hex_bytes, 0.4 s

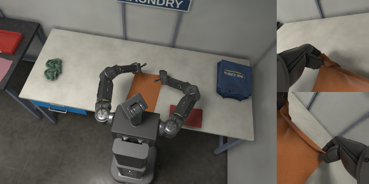R 226 1587 961, -1 98 18, -2 -18 98, 0, tips 14 35 103, 14 48 105, 4 47 104, -10 42 102, -24 44 92. L 27 1588 1008, 33 95 0, 59 -21 -78, 0, tips 11 -49 98, 18 -46 105, 3 -44 104, -11 -41 102, -24 -42 92. Base. Camera 2467, 2 89 45, 100 -2 0

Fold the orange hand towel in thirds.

8A16966C87B47FF7E4FFF8008008008008008008008008008008008008008008007098DC6E58078057E4FFF800800800800800800800800800800800800800800800800800800
